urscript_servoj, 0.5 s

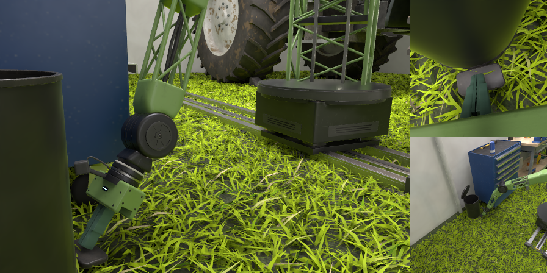R joints 6 106 52 21 -16 -12, 1067 -135 29, 59 -17 -79, -28 -96 -1, 0. Torso joints 477. Base. Camera 1459 357 381, -83 -50 -23, -52 85 1
servoj([0.1090, 1.8419, 0.9119, 0.3624, -0.2862, -0.2111])
rq_move(255)
set_torso([0.477])
set_base([0.000, 0.000, 0.0000])

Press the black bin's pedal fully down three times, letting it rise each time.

servoj([0.1044, 1.7026, 1.1811, 0.2592, -0.4076, -0.1081])
rq_move(157)
set_base([0.000, 0.000, -0.0001])
